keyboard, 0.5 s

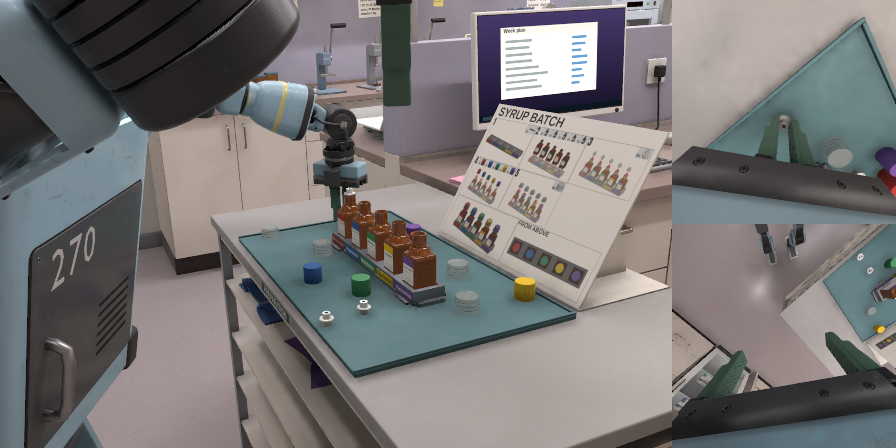R 49 56 554, 0 100 0, 9 0 100, 110. L -6 423 1361, 1 100 1, 87 0 -50, 15. Base. Camera 457, -2 31 95, 100 5 0

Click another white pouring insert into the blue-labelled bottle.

L> r13 x14
